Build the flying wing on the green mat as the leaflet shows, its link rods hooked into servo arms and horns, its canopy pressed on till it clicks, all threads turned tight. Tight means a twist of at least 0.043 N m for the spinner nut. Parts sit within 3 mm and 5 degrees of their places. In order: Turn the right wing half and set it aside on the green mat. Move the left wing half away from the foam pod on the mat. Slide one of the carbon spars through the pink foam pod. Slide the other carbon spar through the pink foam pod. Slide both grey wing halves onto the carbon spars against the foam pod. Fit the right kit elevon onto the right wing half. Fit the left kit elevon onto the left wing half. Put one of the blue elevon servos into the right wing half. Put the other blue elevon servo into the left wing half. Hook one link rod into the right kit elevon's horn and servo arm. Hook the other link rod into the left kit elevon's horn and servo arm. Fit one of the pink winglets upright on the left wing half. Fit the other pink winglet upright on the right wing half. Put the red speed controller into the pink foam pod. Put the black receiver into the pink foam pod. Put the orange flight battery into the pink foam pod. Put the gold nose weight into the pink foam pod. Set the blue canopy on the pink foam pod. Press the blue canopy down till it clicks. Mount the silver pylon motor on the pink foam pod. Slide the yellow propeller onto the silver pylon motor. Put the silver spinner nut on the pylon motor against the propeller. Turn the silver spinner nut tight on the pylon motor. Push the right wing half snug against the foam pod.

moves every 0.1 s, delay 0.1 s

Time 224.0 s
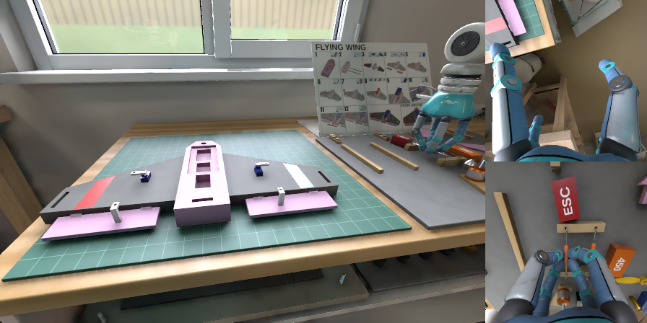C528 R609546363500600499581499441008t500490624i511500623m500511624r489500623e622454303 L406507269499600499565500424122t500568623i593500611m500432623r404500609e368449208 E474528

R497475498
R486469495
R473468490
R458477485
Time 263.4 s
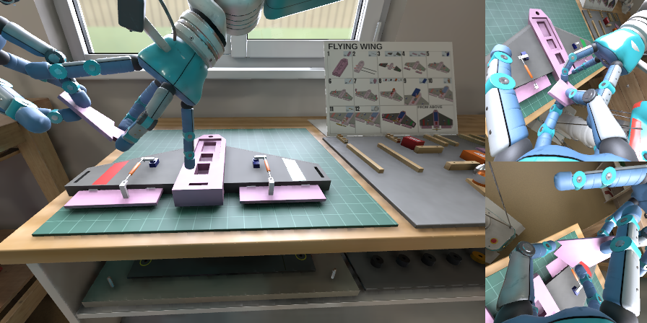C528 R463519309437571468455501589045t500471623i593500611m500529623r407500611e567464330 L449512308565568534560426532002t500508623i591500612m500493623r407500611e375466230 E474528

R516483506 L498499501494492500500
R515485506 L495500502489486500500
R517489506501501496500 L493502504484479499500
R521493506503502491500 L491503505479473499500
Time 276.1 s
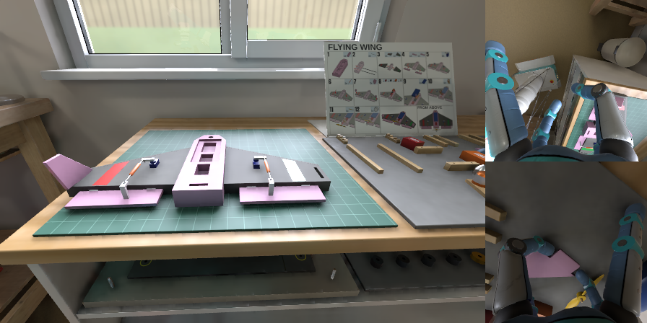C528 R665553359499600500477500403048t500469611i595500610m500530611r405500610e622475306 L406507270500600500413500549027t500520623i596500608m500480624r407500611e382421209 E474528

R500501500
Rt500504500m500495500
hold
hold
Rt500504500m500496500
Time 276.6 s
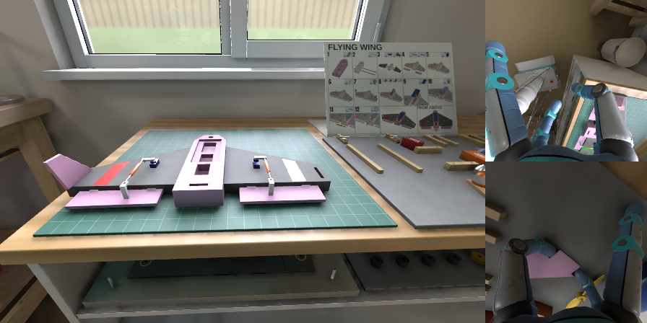C528 R665554359499600500477500403042t500472611i595500610m500527611r405500610e622476306 L406507270500600500413500549027t500520623i596500608m500480624r407500611e382421209 E474528

R500500499t500506500m500496500
Rm500496500
Rt500501499i500500499m500498499r500500499
Rt500500499i499500501r501500501
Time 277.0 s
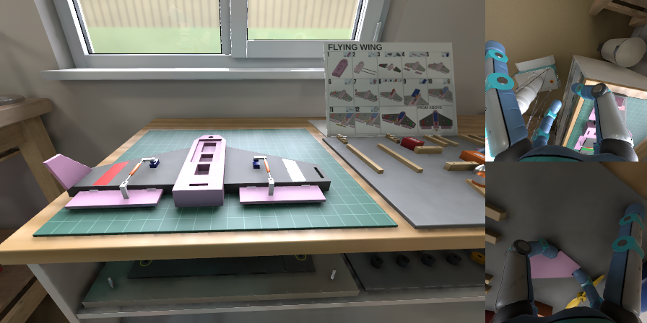C528 R665554359499600500477500403036t500476611i595500610m500525611r405500610e622476306 L406507270500600500413500549027t500520623i596500608m500480624r407500611e382421209 E474528

Ri498500501r502500501
Rt500501500i499500501m500497499r501500501
hold
Ri496500503r503500503
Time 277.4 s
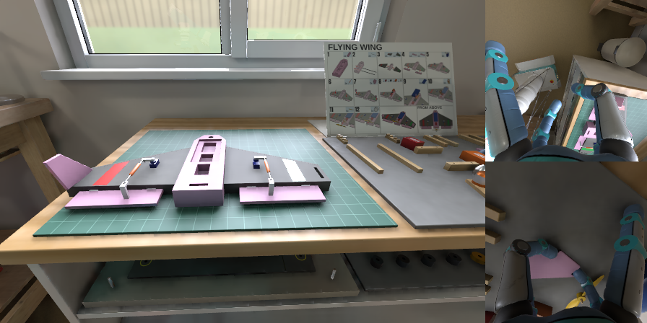C528 R665554359499600500477500403036t500475611i594500610m500524610r407500611e622476306 L406507270500600500413500549027t500520623i596500608m500480624r407500611e382421209 E474528

Ri498500502r502500501
R500493500500500501500 L502494501500499499500
R500482500i497500502r501500501 L504485504500498497500
R499466499t500502499i499500501r503500502 L513484514498495492500
R495451497 L525493528496490485500
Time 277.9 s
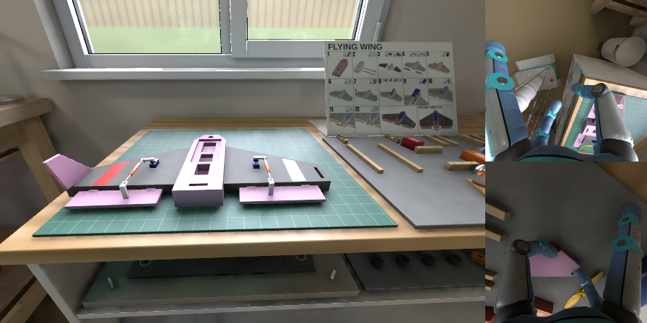C528 R665551359498600500477499403035t500475611i592500612m500524610r409500612e622473305 L407504270502600500412502548027t500520623i596500608m500480624r407500611e382420209 E474528

R483452495500499502500i498500501r502500501 L533501538495487480500
R468463492500498504500i499500500r501500501 L535503541495485478500
R456474488501498505500 L536502540495485478500
R446484486501498506500i498500501 L539502541495485477500
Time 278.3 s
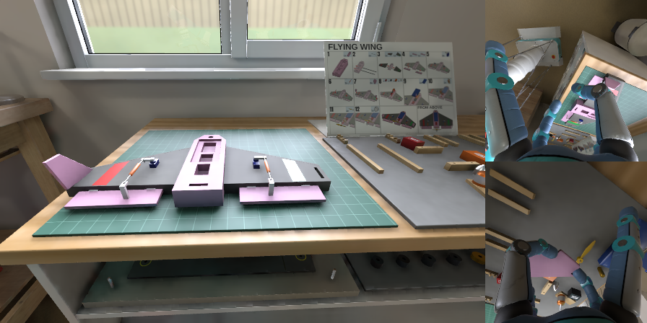C528 R657532357496600500478499402035t500475611i590500614m500524610r411500614e628454296 L420503285529596496409528531027t500520623i596500608m500480624r407500611e384426223 E474528

R440492485501498507500 L540503542494484477500
R438495485500497508500 L536504541494485478500
R438494485500497508500 L531502535496487481500e509527525
R438494484501498507500 L523501525498490486500e507520517
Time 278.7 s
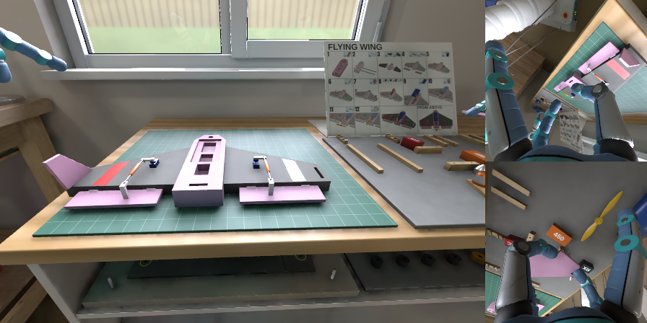C528 R633528350486599501481499402035t500476611i588500614m500524610r412500615e634448282 L436505304559581498420559507027t500520623i596500608m500480624r407500611e388440238 E474528

R438495483501498507500 L515500515499494491500e505512510
R438496484500497508500 L507500506499497495500
R438495485500497508500e501502499
R439496484501498507500e500502501 L500499499
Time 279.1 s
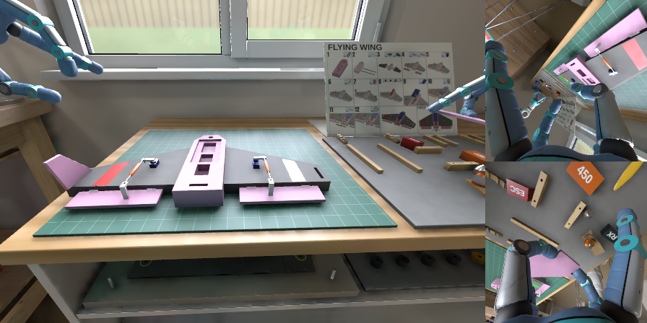C528 R605526343476597501485498401035t500476611i588500614m500524610r412500615e635446277 L444505312571571503429571497027t500520623i596500608m500480624r407500611e390446244 E474528

R439495484501498507500e498501506 L500498499
R439496484500498507500e496501512
R439496485501498507500
R439496484501497507500
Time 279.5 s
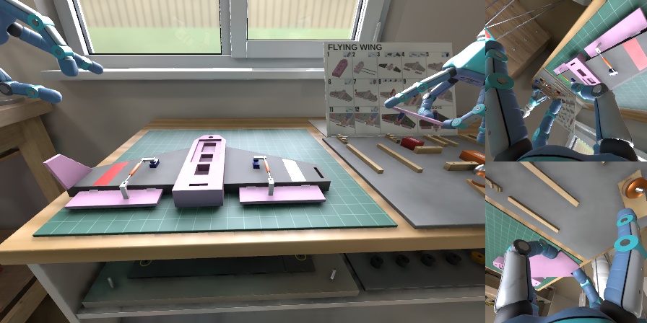C528 R578524336467594501488497401035t500476611i588500614m500524610r412500615e635447280 L444505312571570503430571497027t500520623i596500608m500480624r407500611e390446244 E474528

R440496484500497507500
R439496484500498507500
R439496485501498508500
R439496484501498508500
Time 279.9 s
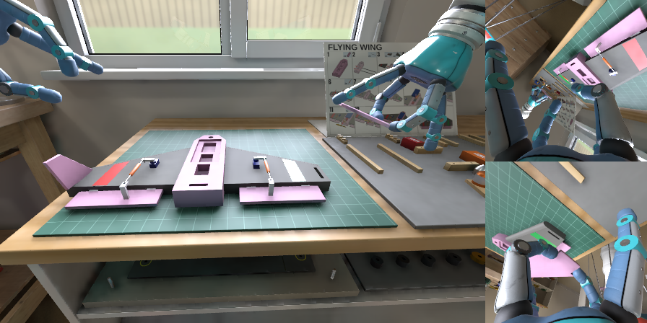C528 R552523329458591501492497400035t500476611i588500614m500524610r412500615e630447290 L444505312571571503430571497027t500520623i596500608m500480624r407500611e390446243 E474528

R439496484500498507500e471501538
R439496484500498507500e466500539
R439497484501498507500e462500538
R440497484501498507500
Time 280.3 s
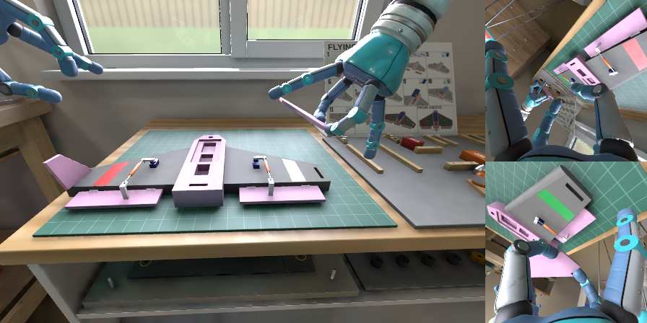C528 R525522322449586500496497400034t500476611i588500614m500524610r412500615e617448306 L444505312571571503430571497027t500520623i596500608m500480624r407500611e390446243 E474528

R440497484501498507500
R439497485500498507500
R440497485500498507500
R440497485501498507500e449515523
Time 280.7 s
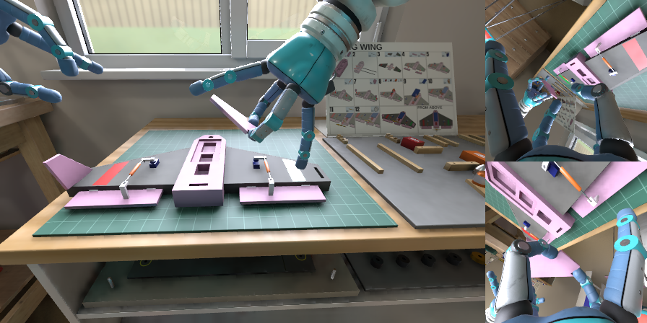C528 R498521315441580499500498400034t500476611i588500614m500524610r412500615e597450321 L444505312571571503430571497027t500520623i596500608m500480624r407500611e390446243 E474528

R443498485501498507500e450515518
R450498487500499506500e455514512
R459498489500499505500e462514507
R466498491501499504500e471512505
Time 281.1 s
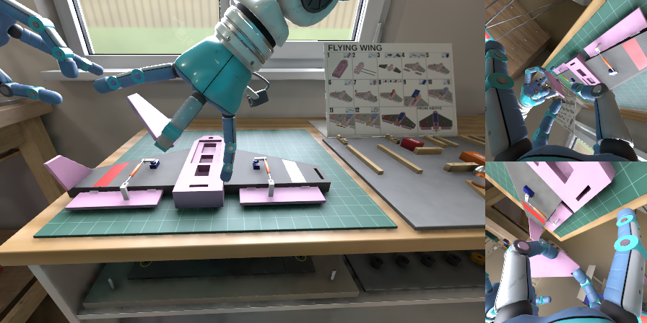C528 R473521309433574497503499400034t500476611i588500614m500524610r412500615e575457329 L444506312571571503430571497027t500520623i596500608m500480624r407500611e390446243 E474528

R474498493501499503500
R486498496
hold
hold
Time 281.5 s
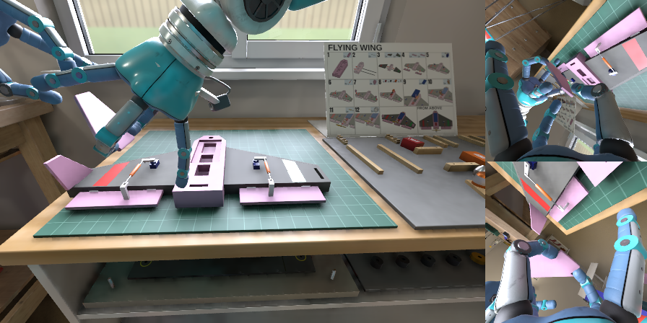C528 R461521306430572497504500400034t500476611i588500614m500524610r412500615e565461330 L444506312571571503430571497027t500520623i596500608m500480624r407500611e390446243 E474528

hold
hold
B500500499
B501500492
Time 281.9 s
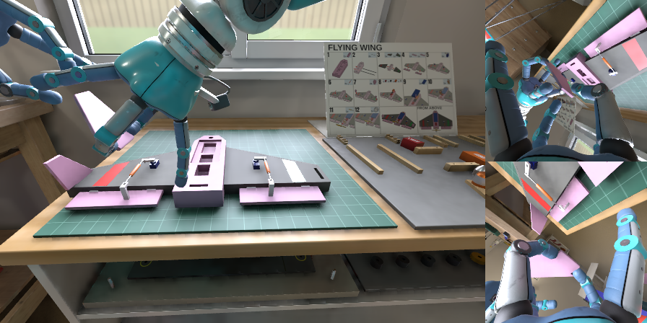C528 R461521306430572497504500400034t500476611i588500614m500524610r412500615e565461330 L444506312571571503430571497027t500520623i596500608m500480624r407500611e390446243 E474528

B502500480
B502500466
R502498499 L502498499 B503498455
B504497446
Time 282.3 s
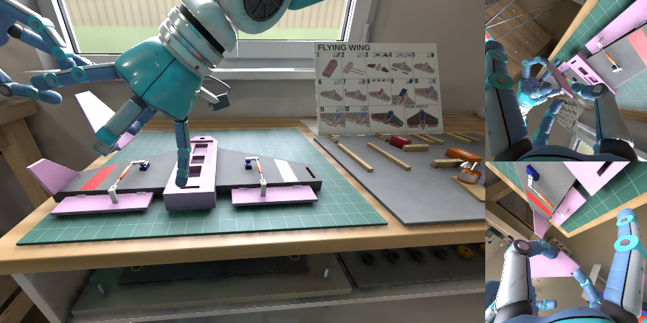C528 R462521306430572497504500400034t500476611i588500614m500524610r412500615e565461330 L444506312571570503430571497027t500520623i596500608m500480624r407500611e390446243 E474528

L501500501 B505495439
R501500501m500498500r499500499 L501500501 B505493433
B506490432
B506487434
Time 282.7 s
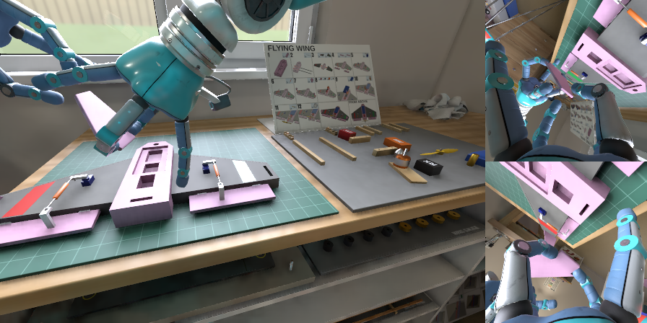C528 R462521306430572497504500400034t500476611i588500614m500524610r412500615e565461330 L444506312571570503430571497027t500520623i596500608m500480624r407500611e390446244 E474528

Rt500502500r501500500 B505485437
Rr501500500 B504482441
B504479443
B503476450
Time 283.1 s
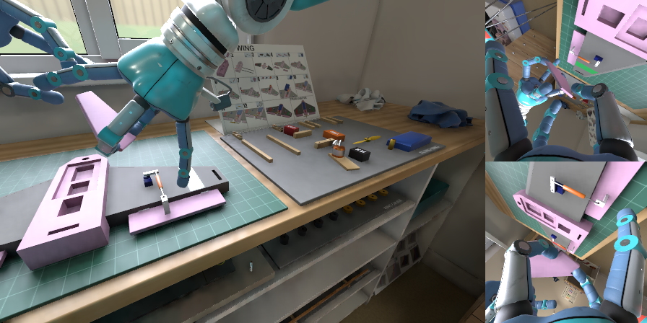C528 R462521306430572497504500400034t500476611i588500614m500524611r413500615e565461330 L444506312571571503430571497027t500520623i596500608m500480624r407500611e390446244 E474528

B503474460
B503472465
B503470475
B502469485
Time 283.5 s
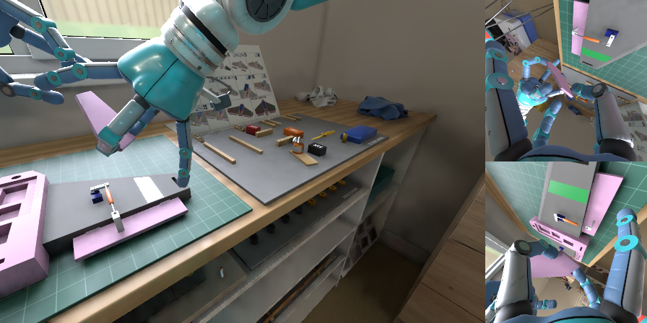C528 R462521306430572497504500400034t500476611i588500614m500524611r413500615e565461330 L444506312571571503430571497027t500520623i596500608m500480624r407500611e391446244 E474528

B502468489
R500497498
hold
R500499500 L500499500
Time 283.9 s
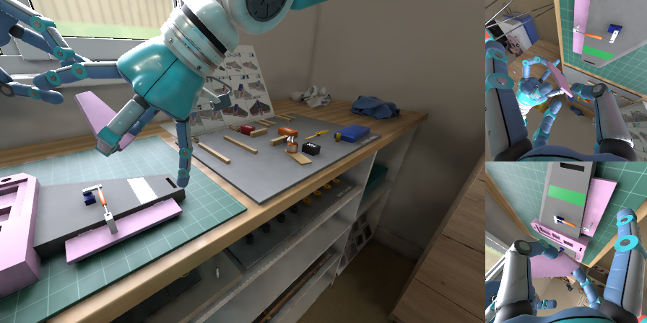C528 R462521306430572497504500400034t500477611i588500614m500524611r412500615e565461330 L444506312571571503430571497027t500520623i596500608m500480624r407500611e390446244 E474528

hold
hold
hold
hold
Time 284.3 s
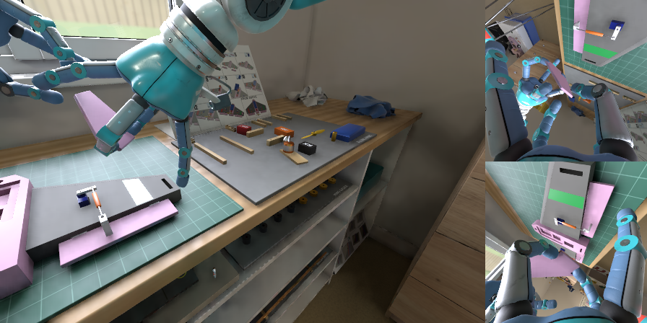C528 R462521306430572497504500400034t500477611i588500614m500524611r412500615e565461330 L444506312571571503429571497027t500520623i596500608m500480624r407500611e390446244 E474528

L500499499
hold
B500500500 E504500
E522500
